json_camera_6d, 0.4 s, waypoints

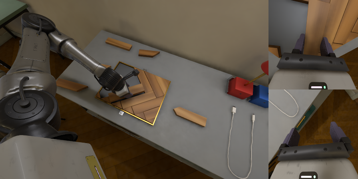R 427 429 327, 44 21 88, 42 81 -40, 94. L -38 7 652, 36 30 88, 33 85 -42, 48. Base. Head 56 63. Camera 650, 0 -45 -89
{"right": {"position": [0.427, 0.429, 0.327], "rotation": [0.797, -0.543, -0.267, 0.419, 0.814, -0.403], "gripper": 0.094}, "left": {"position": [-0.038, 0.007, 0.652], "rotation": [0.874, -0.440, -0.206, 0.328, 0.846, -0.420], "gripper": 0.048}, "base": [0.000, 0.000, 0.000], "head": [0.974, 1.106]}

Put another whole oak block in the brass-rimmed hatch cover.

{"right": {"position": [0.427, 0.430, 0.327], "rotation": [0.797, -0.542, -0.267, 0.419, 0.814, -0.403], "gripper": 0.094}, "left": {"position": [-0.038, 0.009, 0.655], "rotation": [0.884, -0.431, -0.182, 0.327, 0.847, -0.420], "gripper": 0.040}, "base": [0.000, 0.000, 0.000], "head": [0.974, 1.106]}
